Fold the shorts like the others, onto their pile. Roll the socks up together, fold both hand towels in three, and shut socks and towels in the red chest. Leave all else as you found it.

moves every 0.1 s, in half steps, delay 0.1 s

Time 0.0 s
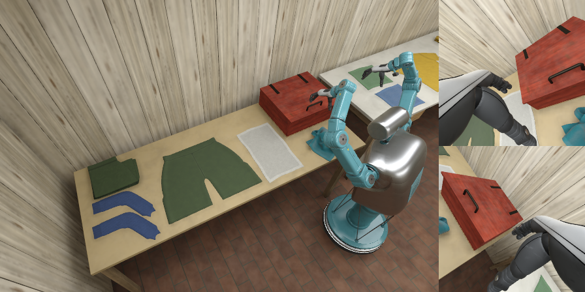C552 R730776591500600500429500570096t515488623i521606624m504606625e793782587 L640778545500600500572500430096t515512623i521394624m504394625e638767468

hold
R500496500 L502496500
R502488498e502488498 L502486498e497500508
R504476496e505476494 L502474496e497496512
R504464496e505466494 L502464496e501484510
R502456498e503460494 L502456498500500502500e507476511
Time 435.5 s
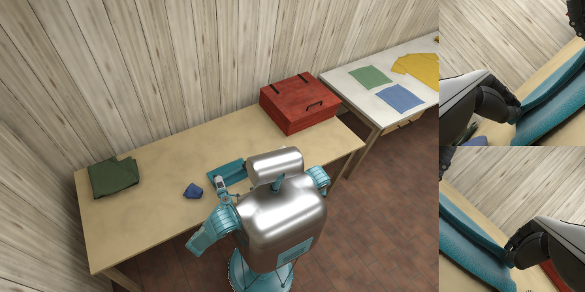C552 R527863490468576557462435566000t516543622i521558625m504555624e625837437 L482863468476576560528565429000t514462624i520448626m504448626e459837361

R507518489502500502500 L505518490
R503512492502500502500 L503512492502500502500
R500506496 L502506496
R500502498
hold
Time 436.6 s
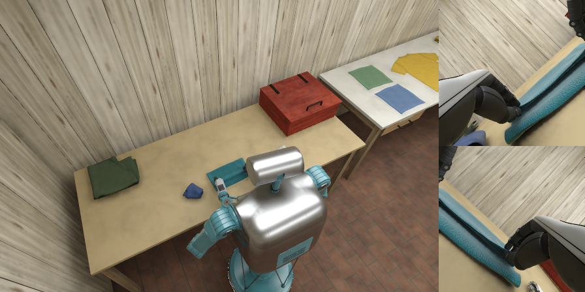C552 R528865488467575558463434565000t516542622i521558625m504557624e626838435 L483865466476575561528566430000t514462624i519447626m504446626e460838359

R498492504t500487501 L500492504496500500500i501486499m500490499
R498492504498500500500t500495500i500503500 L500492504t500505500i501495499m500498499
R498492502496500500500 L498492504498500498500
R498492502 L498492502498500498500
R500494502498500498500 L498494502496500500500e491496509
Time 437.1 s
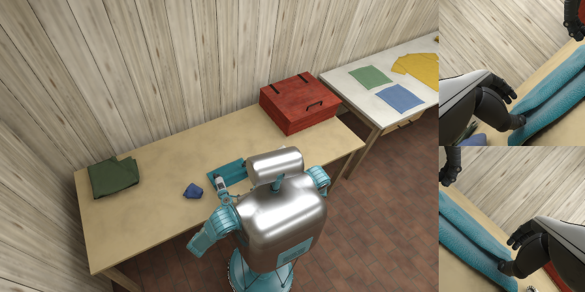C552 R528863489468577555462436567036t515522624i521572625m504572625e625837436 L483863467477577559529564428035t515478624i521428625m504428625e460837360

R500496500496500498500 L500496500496500500500
R502498496494500495500 L502498496494500497500
R505498492492500495500 L505498492492500497500
R505498488490500495500 L505496488490500495500
R507496487489500493500 L507496487488498495500
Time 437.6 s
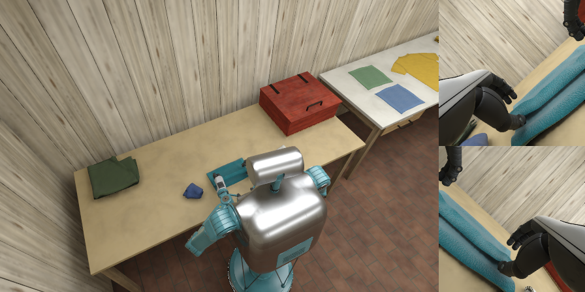C552 R528862488470580553460439569036t515521624i521572625m504572625e626837437 L483862466478580556529560426035t515478624i521428625m504428625e458837361

R507496485487500493500 L507496485486498495500
R507494485487500493500 L509496485485500493500
R507494485487500491500 L509494485485500493500
R508494481487502491500 L510494481484500495500
R510494479487502493500 L512494479484500495500
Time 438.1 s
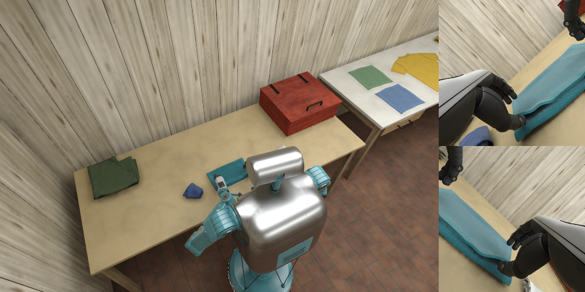C552 R530861483476587542456452576036t515521624i521572625m504572625e626836438 L485861462482588545533548419035t515478624i521428625m504428625e458837361

R510494477487500493500e501496508 L510494479484500495500
R510494479487500491500 L510494481486500495500
R507492485485500491500 L507492485487500493500
R505490490485500493500 L505490490485500493500
R502488498487498493500 L500488496484502495500
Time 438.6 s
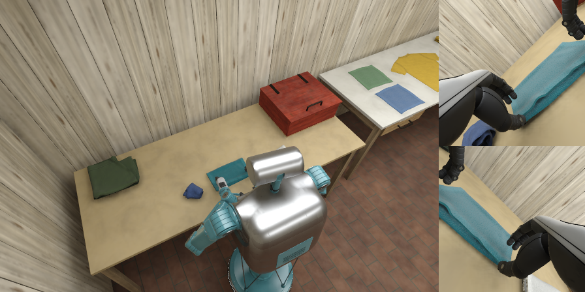C552 R533860478483593532454464581036t515521624i521572625m504572625e625836440 L488860456487593534535536414035t515478624i521428625m504428625e458836362

R500484502489496493500 L498484500486504497500
R501480508489496493500 L494480503488504495500
R501474510489496493500 L491476505486504495500
R503470512489496493500 L489470507486504495500e483486535
R503466516489496493500 L485464509488504495500
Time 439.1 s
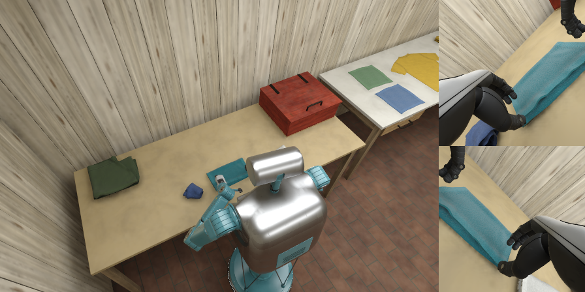C552 R534855478489597519449478583036t515521624i521572625m504572625e622834445 L487855456493598520534522408035t515478624i521428625m504428625e456835368

R502462520489498491500 L481462510486502497500
R500458524489498491500 L479460512486502497500
R500460526489496493500 L478462516488504495500
R500464524490496495500 L480464516490504495500
R500472520492498495500 L483470513492502497500
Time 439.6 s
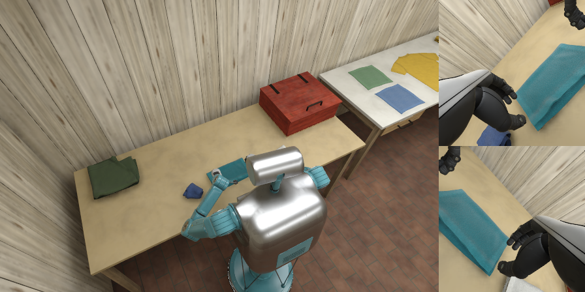C552 R534845483495600508446490583036t515521624i521572625m504572625e616831454 L483845458497600509531509406035t515478624i521428625m504428625e452831378

R501480516 L487478509
R499488508 L493490505498500500500
hold
R500498500500500500500
L500500500
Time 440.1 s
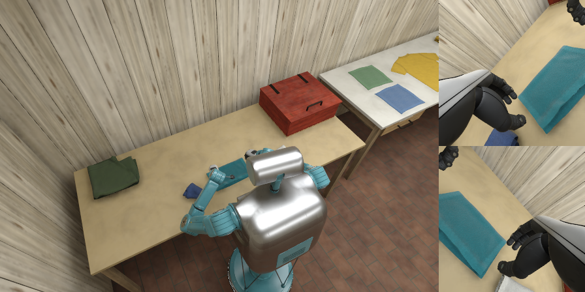C552 R535840486497600505445495583036t515521624i521572625m504572625e614828458 L480841460499600505531505405035t515478624i521428625m504428625e451829382

L500498500
R500492500e498494496 L500490500e506496499
R500476500e495484488 L500476500e516486495
R500460500e492472481 L500460500e523474494
R500450498e488466481 L500450500e524466498
R500446500e487464483 L500446500e522464500
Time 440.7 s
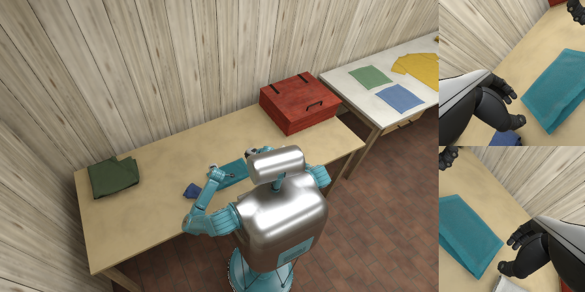C552 R534835486497600505445494583036t515521624i521572625m504572625e612825456 L480835460499600505531505405035t515478624i521428625m504428625e454826382

R500454500e491464485 L500452500e518464498
R500458502e495464486 L500458500e514464495
R500460500e495464486 L500460500e514464495
R500462500e495464486 L500462500e515464493
R500462500e495464486 L500462500e517466493
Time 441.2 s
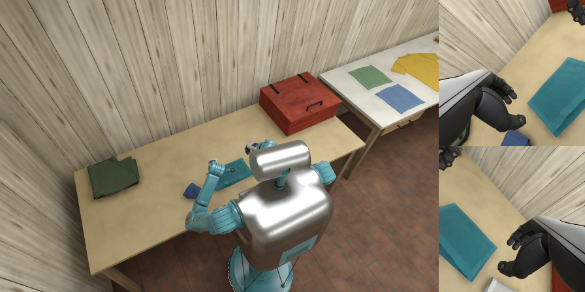C552 R534823486497600505445495583036t515521624i521572625m504572625e610815452 L480823460499600505531505405035t515478624i521428625m504428625e458816381

R500466500e496466482 L500466500e519468492
R500478500e496474478 L500478500e519474488
Re497490484 L500494500e515490491
Le508500499
hold
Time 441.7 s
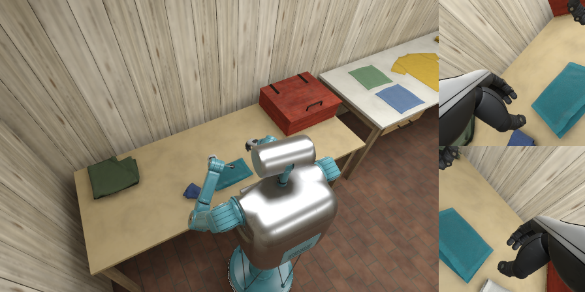C552 R535815486497600505445495583036t515521624i521572625m504572625e609808448 L480816460499600505531505405035t515478624i521428625m504428625e463808379

hold
hold
B501499499
B502495497
B505490494
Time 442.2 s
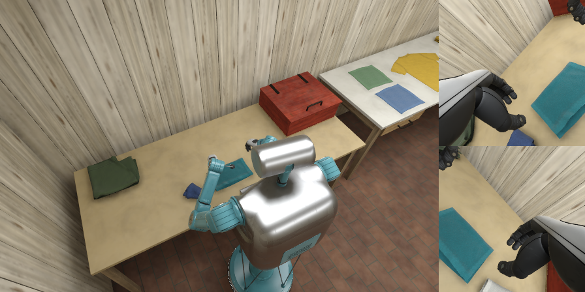C552 R535815486497600505445495583036t515521624i521572625m504572625e609808448 L480816460499600505531505405035t515478624i521428625m504428625e463809379

B508484490
B511477485
B514471481
B516466478
B518462475
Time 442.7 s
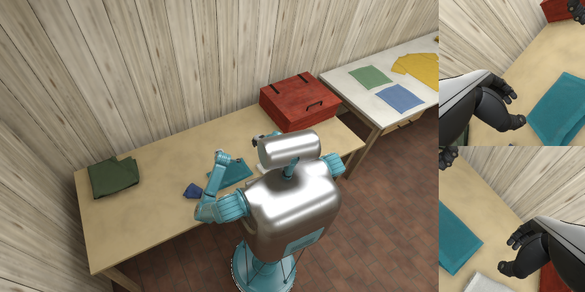C552 R545815494498600505448495585036t515521624i521572625m504572625e619808454 L489816470499600505527505404035t515478624i521428625m504428625e471809392

B520457472
B522452470
B524448467
B526445464
B527442462
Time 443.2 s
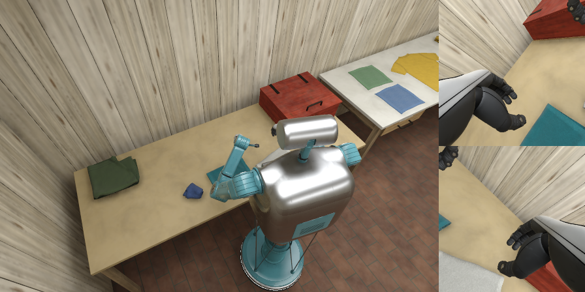C552 R579815516498600505458495591036t515521624i521572625m504572625e646808467 L521816499499600505515505401035t515478624i521428625m504428625e492809422

B527440461
B528438460
B529436460
B529435459
B529435458
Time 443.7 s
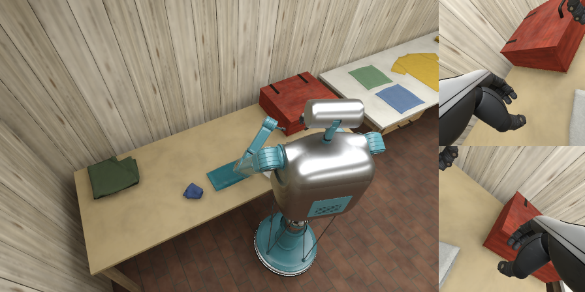C552 R626815538499600505473495596036t515521624i521572625m504572625e684808479 L566816530500600505500505400035t515478624i521428625m504428625e525809458

B529436459
B529437460
B528439460
B527441462
B526444464
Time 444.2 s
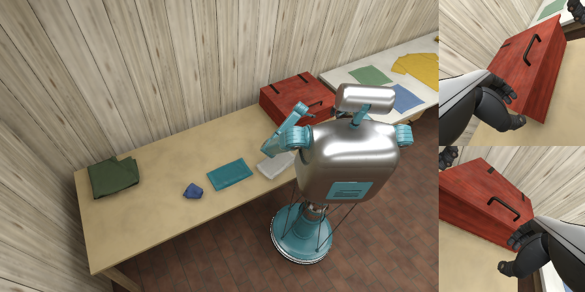C552 R677816554500600505488495599036t515521624i521572625m504572625e726808486 L617816555501600505484505401035t515478624i521428625m504428625e565809491

B524447466
R498500500 B523450468
B521455471
B519460474
B517464477
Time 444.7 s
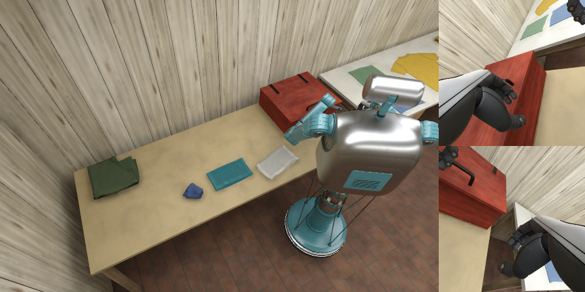C552 R721816560500600505501495600036t515521624i521572625m504572625e760808486 L662816569501600505472505404035t515478624i521428625m504428625e602809512

B515469480
B512475484
B509482488
B506487491
B503493495
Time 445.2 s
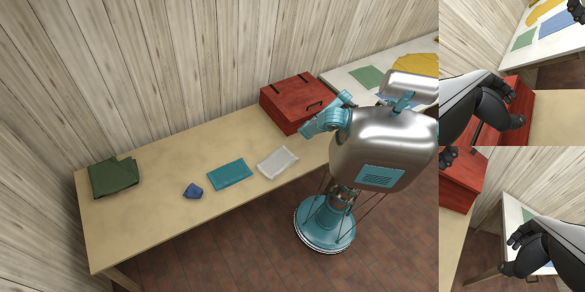C552 R746816561501600505508495600036t515521624i521572625m504572625e779808485 L687816574502600505465505406035t515478624i521428625m504428625e623809521

hold
hold
hold
hold
hold
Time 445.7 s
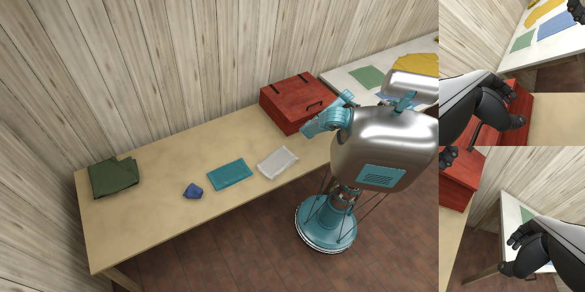C552 R748815561501600505509495599036t515521624i521572625m504572625e781808484 L689816575502600505464505407035t515478624i521428625m504428625e625809522

L496500498502498500500t500505500i500495500m500495500
L488502495506496499500t500506500m500494500
L485502491510494499500
L481504488512494497500
L475504486516492497500
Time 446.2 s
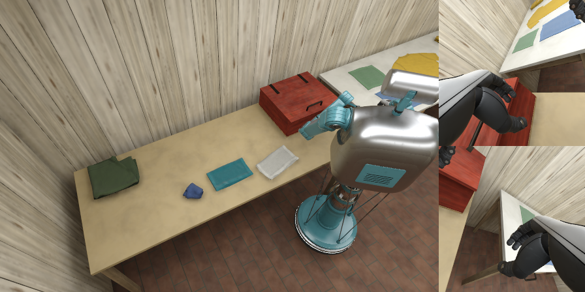C552 R748816561501600505509495599036t515521624i521572625m504572625e781808484 L687816574502600509467509406045t515483624i521423625m504423625e623810520

L469506483518488498500
L466506481520488496500
L466506481522488496500
L464506481522486496500
L464506481522486496500
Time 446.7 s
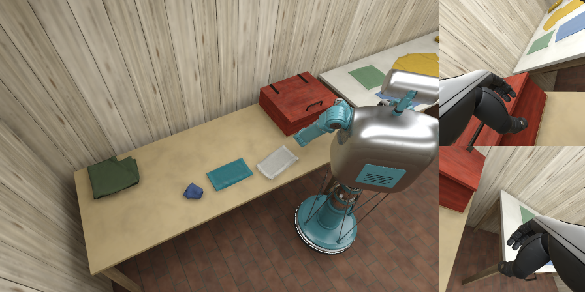C552 R748816561501600505509495599036t515521624i521572625m504572625e781808484 L679817570504596527476527407046t515484624i521423625m504422625e613812508

L466508481522486498500
L465510483524486498500
L465510483524486496500
L465508483522488496500
L465508483522488496500e468486451
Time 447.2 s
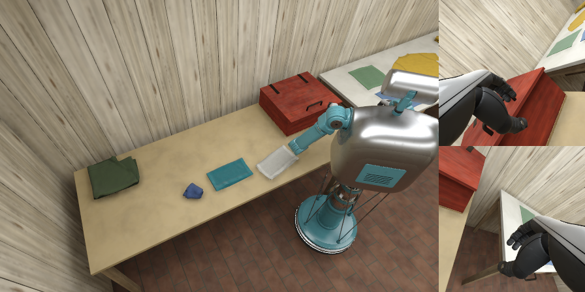C552 R748816561501600505509495599036t515521624i521572625m504572625e781808484 L670819566503588547490547412046t515484624i521423625m504422625e602812492

L467510485522486496500e474486454
L467512485524486498500e482488454
L467510485524486500500
L467510485522486502500
L467510487522486504500
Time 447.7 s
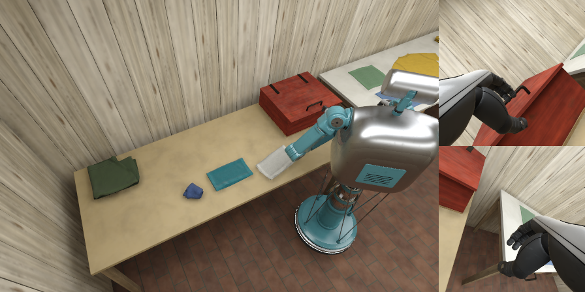C552 R748816561501600505509495599036t515521624i521572625m504572625e781808484 L660821562498576565501565424046t515484624i521423625m504422625e596808479

L467512489524486506500
L467512491524486506500
L466512493524486506500
L466512495522486506500
L468512495522486506500
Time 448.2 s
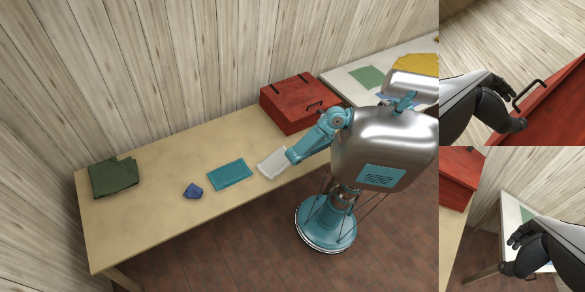C552 R748816561501600505509495599036t515521624i521572625m504572625e781808484 L651823560486560579507580440046t515484624i521423625m504422625e594807472

L468514497524486506500
L466514497524486506500
L464514499522486506500
L466514501522486506500
L468514501522486506500
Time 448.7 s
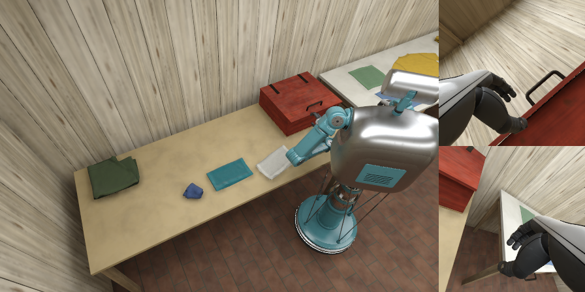C552 R748816561501600505509495599036t515521624i521572625m504572625e781808484 L641826559473542587509591459046t515484624i521423625m504422625e596808471

L470514501522488504500
L470514501520488504500
L474512504516490503500
L480510502514492503500
L486508501510494503500
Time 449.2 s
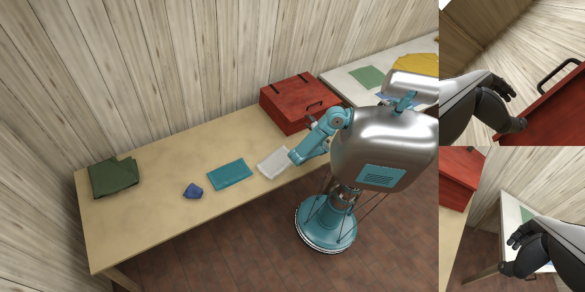C552 R748816561501600505509495599036t515521624i521572625m504572625e781808484 L633829560462523590508597478046t515484624i521423625m504422625e600810473

L490504501506494503500
L494502501
hold
L500500500500500500500
L500500500
hold
L498500504
